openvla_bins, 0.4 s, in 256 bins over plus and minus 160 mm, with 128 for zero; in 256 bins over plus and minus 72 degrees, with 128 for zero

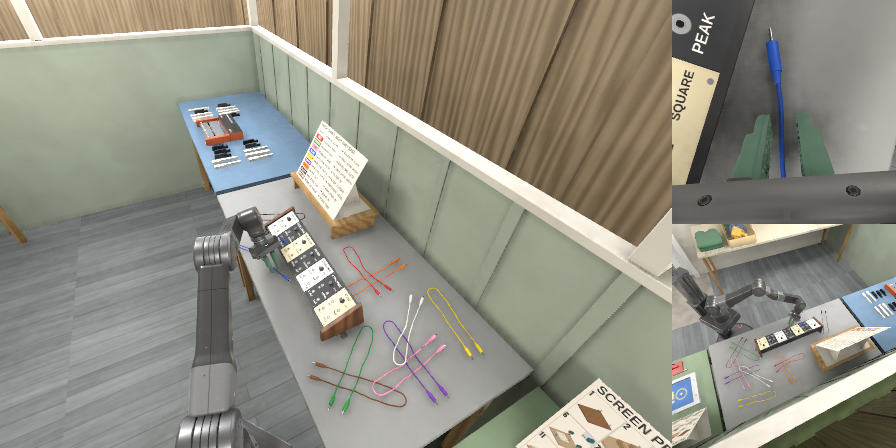R -244 174 1313, 35 88 31, -67 47 -57, 20. Base. Camera 1012, 2 -76 -65

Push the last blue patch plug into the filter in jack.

128 129 129 128 128 128 32 128 128 128
